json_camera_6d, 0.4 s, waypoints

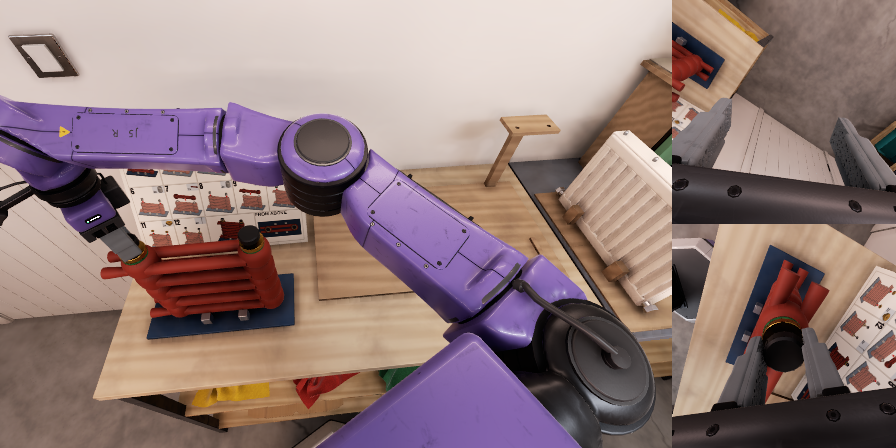R -349 32 514, 0 62 78, -66 -59 46, 35. L -540 88 230, 0 62 78, -84 43 -34, 94. Base. Head -33 52. Camera 695, 0 -62 -79
{"right": {"position": [-0.349, 0.032, 0.514], "rotation": [-0.747, 0.522, -0.412, -0.665, -0.586, 0.463], "gripper": 0.035}, "left": {"position": [-0.540, 0.088, 0.230], "rotation": [0.543, 0.659, -0.520, -0.839, 0.426, -0.337], "gripper": 0.094}, "base": [0.000, 0.000, 0.000], "head": [-0.574, 0.902]}

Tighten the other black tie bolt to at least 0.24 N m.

{"right": {"position": [-0.348, 0.031, 0.513], "rotation": [-0.955, -0.235, 0.182, 0.297, -0.749, 0.592], "gripper": 0.026}, "left": {"position": [-0.539, 0.088, 0.229], "rotation": [0.543, 0.660, -0.519, -0.839, 0.426, -0.337], "gripper": 0.094}, "base": [0.000, 0.000, 0.000], "head": [-0.572, 0.901]}
